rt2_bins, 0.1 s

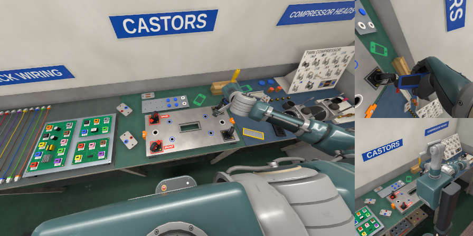R 490 -359 216, 26 -51 -82, 96 17 21, 33, tips -2 21 122, 21 66 124, 4 72 125, -12 79 121, -28 87 109. Base. Head -10 60. Camera 124 -4 718, 49 -9 -87, -17 -98 1

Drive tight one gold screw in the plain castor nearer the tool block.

0 128 128 128 128 128 128 207 128 128 128 128 128 128 128 128 128 128 128 128 128 128 128 128 128 128 128 128
